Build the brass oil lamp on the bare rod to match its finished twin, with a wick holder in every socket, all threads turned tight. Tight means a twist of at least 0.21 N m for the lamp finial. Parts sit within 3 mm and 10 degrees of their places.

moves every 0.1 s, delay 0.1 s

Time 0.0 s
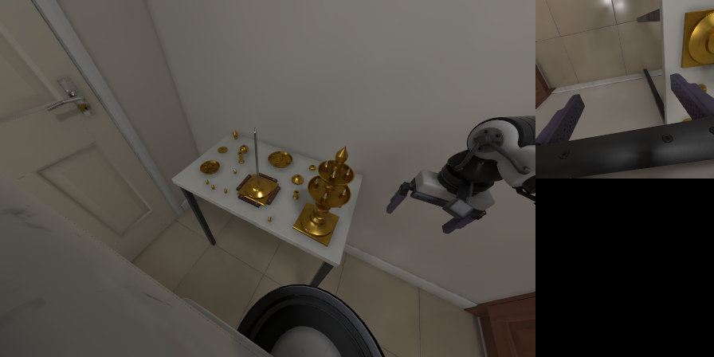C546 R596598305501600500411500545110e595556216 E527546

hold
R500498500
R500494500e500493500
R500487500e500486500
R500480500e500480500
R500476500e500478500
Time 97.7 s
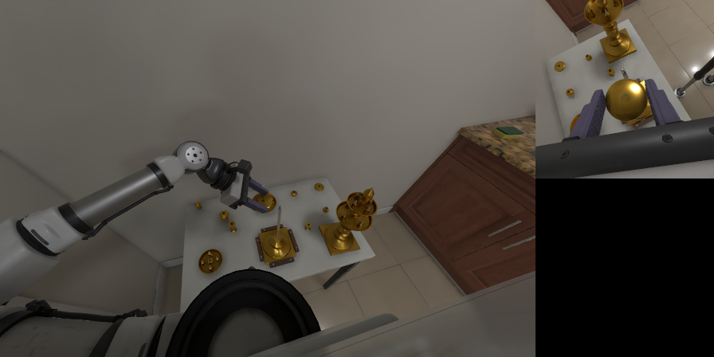C548 R505609320571571499498500400050e411563247 E486548

hold
hold
R509500500
R519501500
R522503500
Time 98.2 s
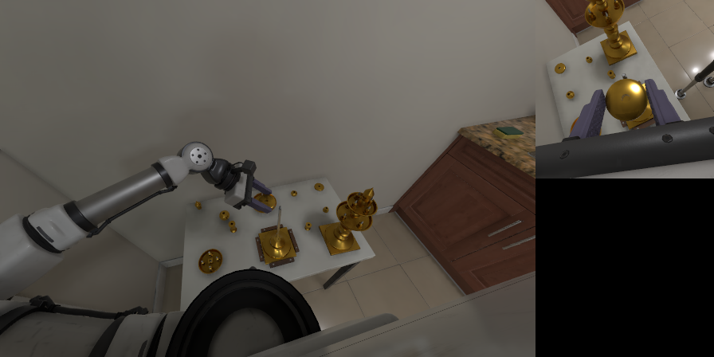C548 R508609321571571499498500400050e412562250 E486548

R519504500
R514504499
R510505499
R505507500
R502509500
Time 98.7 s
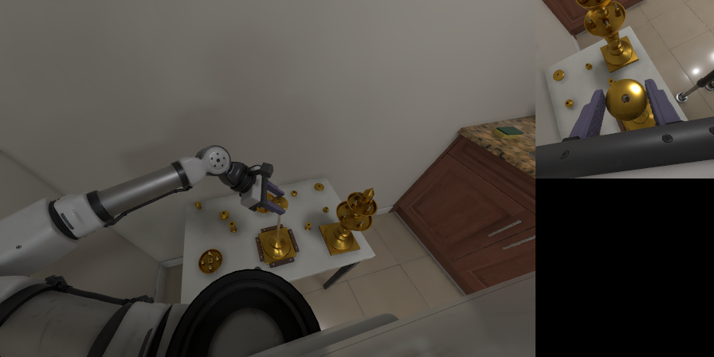C548 R516612320571571499499500400050e412561256 E486548

R500512500
R500516500
R500523501
R500530500e499508505
R500539500
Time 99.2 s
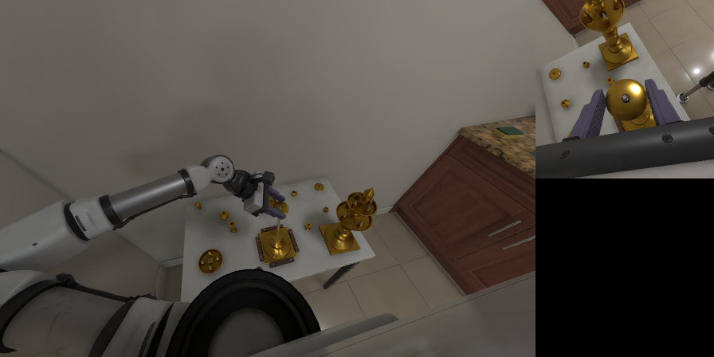C548 R516623320571570499498500400050e412565258 E486548

R500547500
R500551501
R500552501
R500552501
R500552501
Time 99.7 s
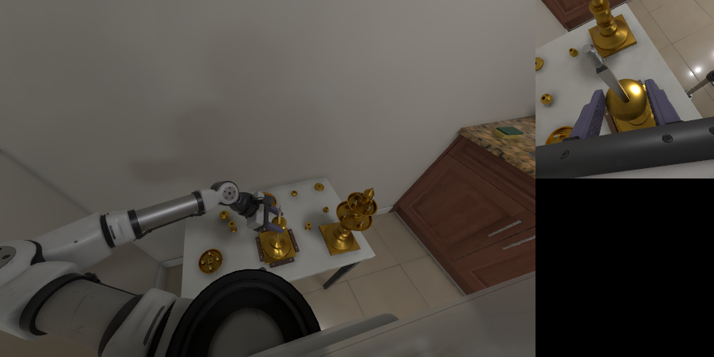C548 R516646320571570499498500400050e412577263 E486548

R500552501
R500550501
R500537501
R500522501
R500511501
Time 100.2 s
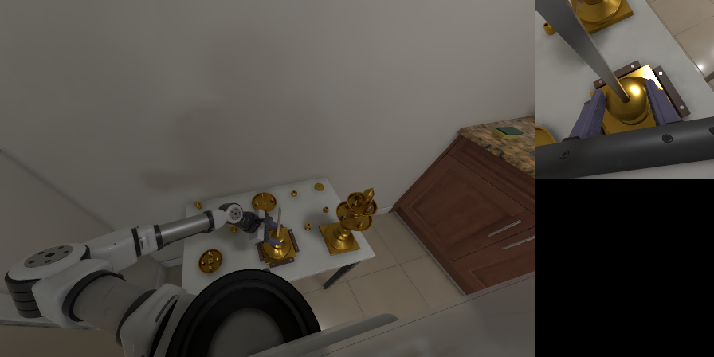C548 R516670320571571498498500400050e413589267 E486548

R501506501500500500510
hold
hold
hold
hold
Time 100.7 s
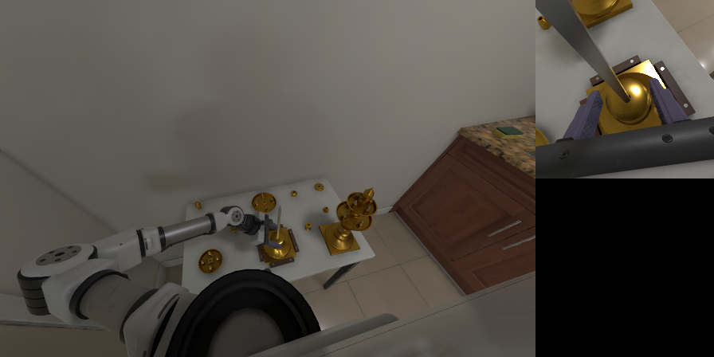C548 R516672320571571498498500400060e414590268 E486548

hold
hold
R490491501500499500500
R480483502500498500500
R468480508500494500500
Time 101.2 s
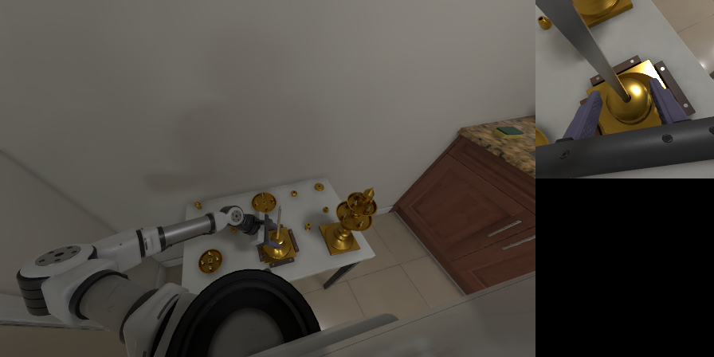C548 R513670321571571499499500400060e412588264 E486548

R460484515500490500500
R454493523500487500500
R454501528500486500500
R453506529500487500500
R452507528500487500500
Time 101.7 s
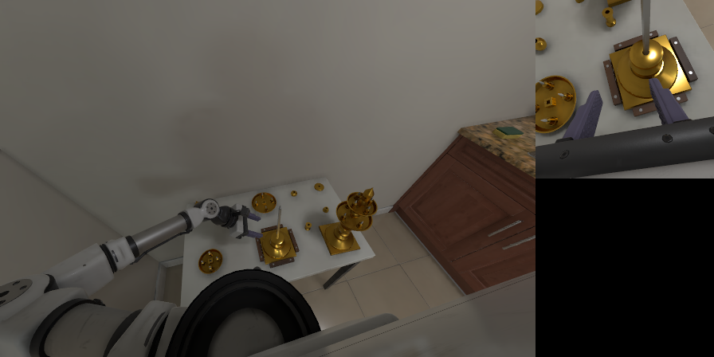C548 R490666332569571514521500402060e410587251 E486548

R450506526500487500500
R449504525500487500500
R450500526500487500500
R452499527500487500500
R457502526500488500500
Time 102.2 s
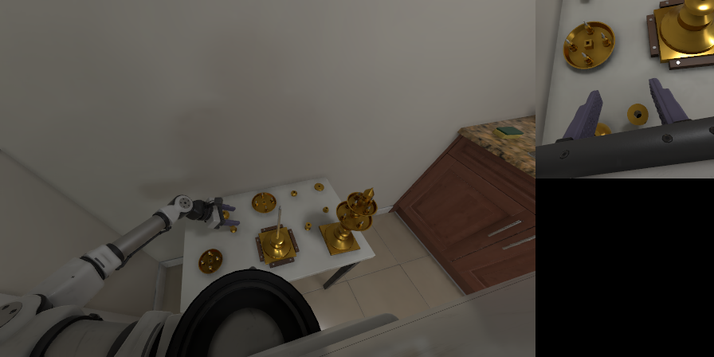C548 R466667344565571528540499409060e410591246 E486548

R464508523500489500500
R478514514500493500500
R491517506501496501500
R499512501
R500505500
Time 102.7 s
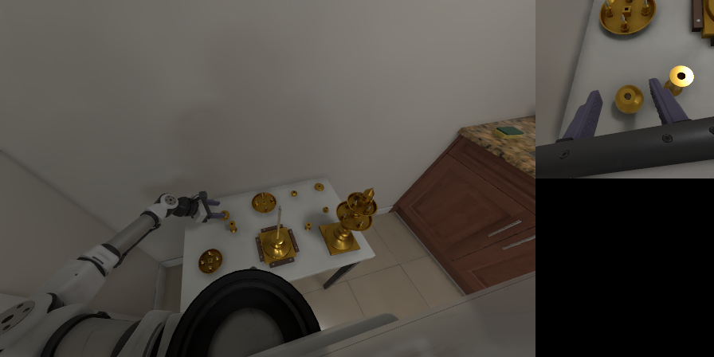C548 R454673352560571537552500415060e411595248 E486548

hold
hold
R503509502
R506518503
R507525503
